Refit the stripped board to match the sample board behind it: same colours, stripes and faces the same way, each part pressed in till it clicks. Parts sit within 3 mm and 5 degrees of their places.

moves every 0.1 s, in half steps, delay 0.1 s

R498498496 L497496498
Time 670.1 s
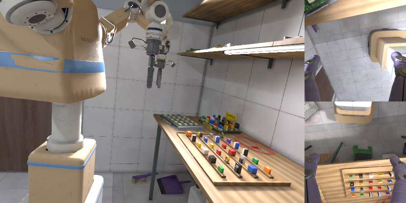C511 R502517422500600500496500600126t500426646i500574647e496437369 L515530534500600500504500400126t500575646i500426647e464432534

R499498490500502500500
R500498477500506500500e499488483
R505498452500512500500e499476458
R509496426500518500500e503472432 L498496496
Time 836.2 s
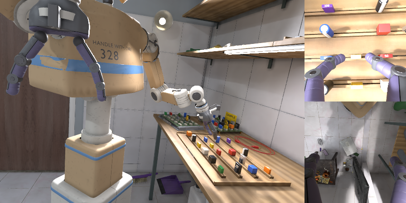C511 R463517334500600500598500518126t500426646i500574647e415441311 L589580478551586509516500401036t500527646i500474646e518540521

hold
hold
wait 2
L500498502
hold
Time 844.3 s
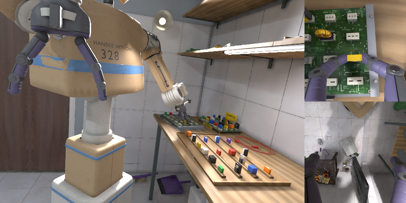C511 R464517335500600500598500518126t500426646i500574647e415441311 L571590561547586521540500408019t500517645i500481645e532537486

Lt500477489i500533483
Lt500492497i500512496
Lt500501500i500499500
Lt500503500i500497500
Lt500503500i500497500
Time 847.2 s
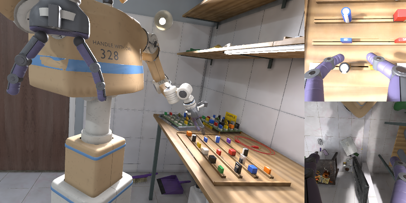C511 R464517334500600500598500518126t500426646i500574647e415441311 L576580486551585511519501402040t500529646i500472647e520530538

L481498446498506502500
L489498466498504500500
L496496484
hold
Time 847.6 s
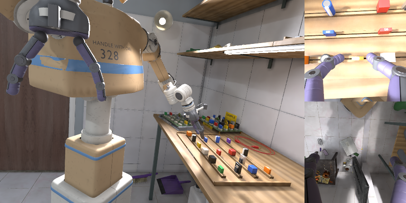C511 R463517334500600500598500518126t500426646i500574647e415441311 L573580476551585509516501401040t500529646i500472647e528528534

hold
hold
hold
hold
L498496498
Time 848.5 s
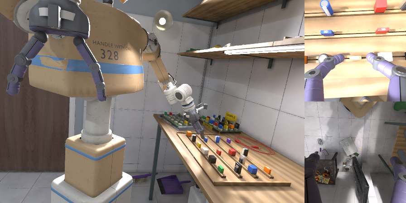C511 R463517334500600500598500518126t500426646i500574647e415441311 L573580475551586508516500401040t500529646i500472647e528528534

L498524502t500493498i500512497
L498540502t500497500i500505499
L498548502t500500501i500498501
L498540500t500503501
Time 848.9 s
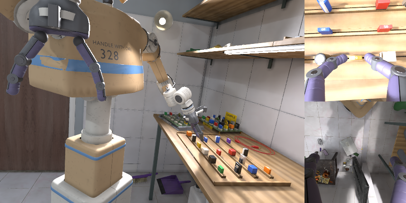C511 R463517334500600500598500518126t500426646i500574647e415441311 L573585476551586508516500401028t500524645i500479645e525531533

L498526500
L498512500t500501500
hold
hold
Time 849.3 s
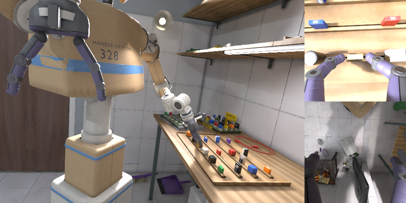C511 R463517334500600500598500518126t500426646i500574647e415441311 L573592475551586508516500401036t500527646i500474647e521534531

Lt500495500i500505500
hold
Lt500495500i500505500
Lt500495500i500505500
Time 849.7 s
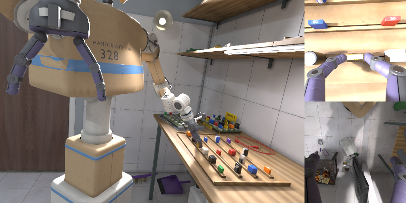C511 R463517334500600500598500518126t500426646i500574647e415441311 L573592475551586508516500401029t500523646i500478647e521534531

Lt500495500i500505500
Lt500494498i500510497
Lt500483493i500527488
Lt500473486i500540477
L498496502t500475488i500538479
L498486502t500474488i500538479
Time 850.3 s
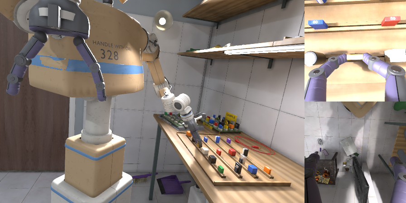C511 R463517334500600500598500518126t500426646i500574647e415441311 L573592475551586508516500401023t500520646i500480646e521534531

L498470502t500473487i500540477
L498448500
L500432506
L500438520
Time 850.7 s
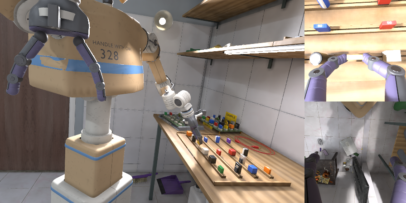C511 R463517334500600500598500518126t500426646i500574647e415441311 L573586476551585508515500401022t500519645i500480646e525531532

L503452538500498502500
L507470564500496500500
L510484588500494500500e457498535
L512490602500494500500e434514523
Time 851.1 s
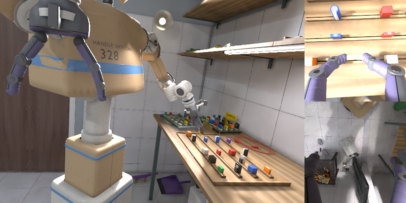C511 R463517334500600500598500518126t500426646i500574647e415441311 L574576483551586508517500401022t500519645i500480646e525527538

L514492604502494498500e406544496
L512494608502492498500e383566460
L508496614504492498500e384576416
L500496618506492498500e410570382
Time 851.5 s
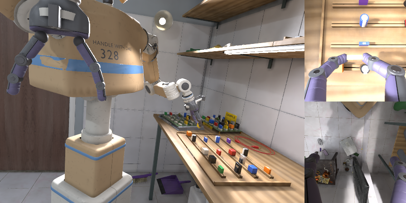C511 R463517334500600500598500518126t500426646i500574647e415441311 L576574504550586508520498402022t500519645i500480646e505536537

L492500616506490498500e451552371
L486502614504490500500e492534382
L478504612504492502500e520520408
L470506609504492502500e535508445
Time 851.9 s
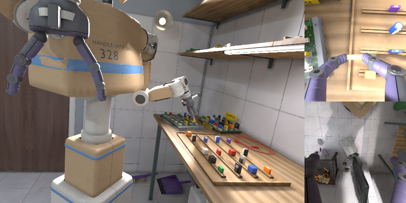C511 R463517334500600500598500518126t500426646i500574647e415441311 L575573528550586512525498403022t500519645i500480646e494548511

L466504607504492500500
L462504601502492500500e544498483
L454504599502492502500e544494497
L448504597502492502500e536492515
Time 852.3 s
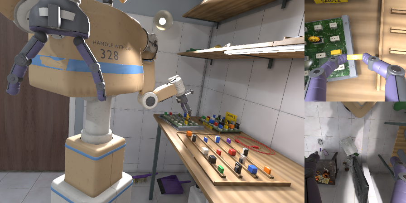C511 R463517334500600500598500518126t500426646i500574647e415441311 L569573550550585515529499404022t500519645i500480646e503548502

L444504595
L442506589500494502500
L436504589500492502500
L434504585500492502500
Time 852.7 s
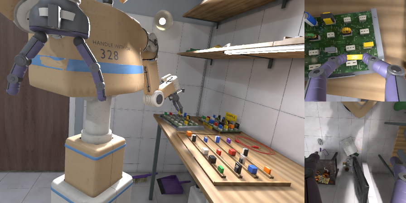C511 R463517334500600500598500518126t500426646i500574647e415441311 L557574569549586517533499406022t500519645i500480646e510546507

L436504579502494500500
L443504569502494500500
L453502555500494502500
L467502539
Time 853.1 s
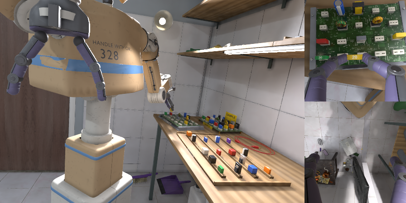C511 R463517334500600500598500518126t500426646i500574647e415441311 L544576586549585519537499407022t500519645i500480646e514543517

L478500524
L488498510
L494496504502498500500
hold
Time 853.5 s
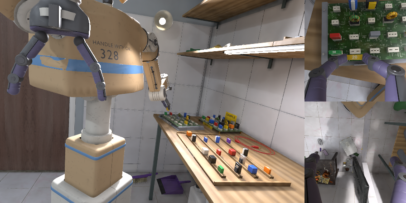C511 R464517334500600500598500518126t500426646i500574647e416441311 L540576592548586520539499408022t500519645i500480646e515541522

hold
L506502502
L514506504
L520514508
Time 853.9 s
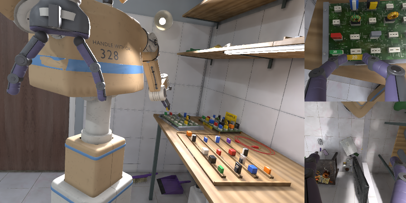C511 R463517334500600500598500518126t500426646i500574647e416441311 L540576592548586521539500408022t500519645i500480646e516541522

L522524510
L514534506
L504538502500498502500
L498530500
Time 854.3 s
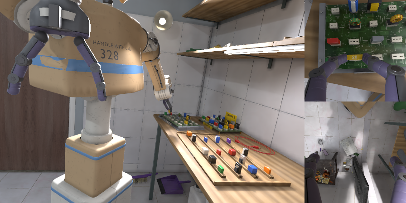C511 R464517334500600500598500518126t500426646i500574647e416441311 L544582594548585520539500408022t500519645i500480646e523537522

L498520498
L498514500
L498514500
L498518500
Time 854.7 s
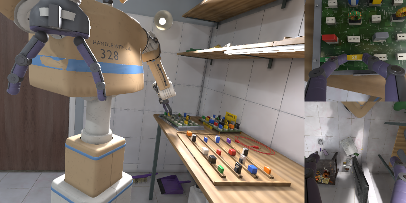C511 R463517334500600500598500518126t500426646i500574647e415441311 L544587594547586521540500408022t500519645i500480646e528535521

L500520500500500500500
L502520500t500472486i500541476
L502518500i500542475
Lt500471485
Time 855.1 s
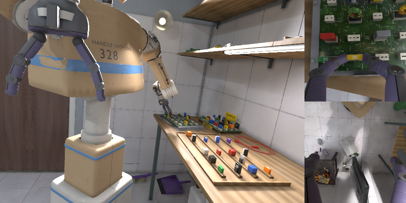C511 R463517334500600500598500518126t500426646i500574647e415441311 L544589594547585521540501408022t500519645i500481646e530534521

Li500543475
L500506500
L500500500
L500498500t500471485
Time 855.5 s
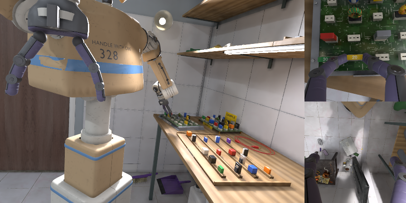C511 R463517334500600500598500518126t500426646i500574647e416441311 L544589594547586522540502408022t500519645i500481646e530534521

hold
L498500500
hold
Lt500478490i500534483
Lt500492497i500512496
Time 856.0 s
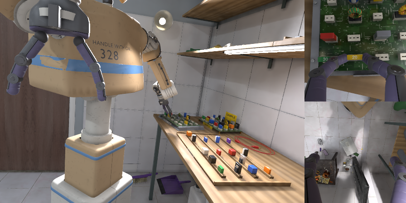C511 R463517334500600500598500518126t500426646i500574647e415441311 L544589594547586521540501408023t500520645i500480646e529534521

Lt500501500i500499500
Lt500503500i500497500
Lt500504500i500496500
hold
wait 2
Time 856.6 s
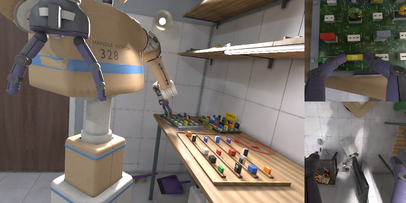C511 R463517334500600500598500518126t500426646i500574647e415441311 L544589594547586521540501408029t500524645i500478646e529534521

L498498500i500497501
L498488500i500496501
L498472500
L500452498
L504438492t500503500i500497500
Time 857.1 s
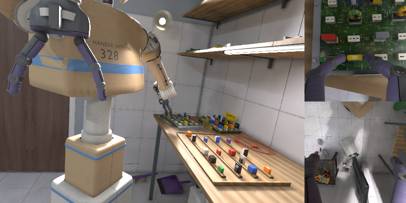C511 R464517335500600500598500518126t500426646i500574647e415441311 L544587594547586521540501408033t500524645i500475647e527536521

L513448474500502498500t500504501i500498500
L525466451500504498500e458526481
L541482429498506498500e463526463
L548492413498506498500e473526443
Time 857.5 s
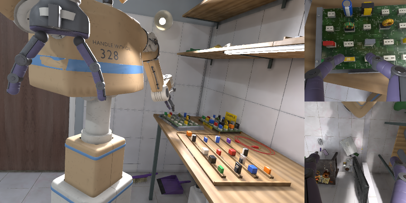C511 R463517335500600500598500518126t500426646i500574647e416441311 L548577588547586521539501408038t500528646i500473647e517541518

L552494407498506498500e479522432
L552494405500506498500
L550496405500506498500
L548496405498506498500
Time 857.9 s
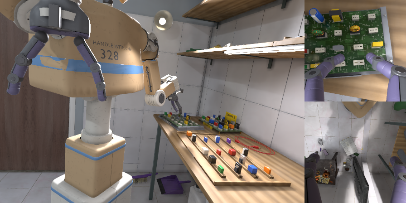C511 R464517334500600500598500518126t500426646i500574647e416441311 L559576569547586519536501407039t500528646i500472647e511546506

L546496403498508498500
L544496403500508498500
L544496405500506498500
L542498405498506498500
